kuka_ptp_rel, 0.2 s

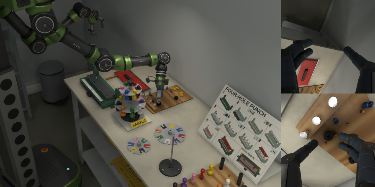R joints 29 41 47 -36 -105 -67, 563 -559 859, 0 0 -100, 83 56 0, 43, tips 0 -30 145, 12 30 146, -12 30 146. L joints -16 23 101 -17 -66 -163, 692 92 1035, 34 0 -94, 94 4 34, 66, tips 0 43 146, 12 -40 147, -12 -41 147. Torso joints 652. Base. Camera -719 -1515 2038, 62 53 -58, 66 -75 2

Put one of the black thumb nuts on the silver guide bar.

R: PTP_REL {A1 0.08, A2 1.33, A3 -4.97, A4 0.55, A5 2.67, A6 2.46}
R: GRIP(23.1)
R: SET_thumb({thumb_x 0.0, thumb_y 6.0, thumb_z 0.1})
R: SET_index({index_x 0.0, index_y -5.7, index_z 0.1})
R: SET_middle({middle_x 0.0, middle_y -5.7, middle_z 0.1})
